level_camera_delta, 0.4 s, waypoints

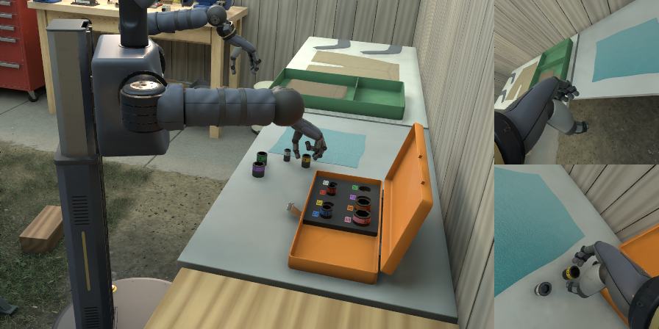R 225 685 1495, 0 100 -1, 100 0 9, 40, tips 15 20 124, 23 75 125, 7 74 125, -10 40 66, -21 39 60. L 15 521 1861, 1 100 0, -97 0 -24, 60, tips 15 -9 124, 21 -84 126, 4 -85 125, -12 -85 122, -28 -87 109. Base. Camera 726, 2 44 90, 100 -5 0

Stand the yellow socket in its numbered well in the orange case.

R499502501500500500496t500503500i500497500m500496500r500500500l500500500 L499500501500500500501t500500500i500500500m500501500r500500500l500500501 B500500500
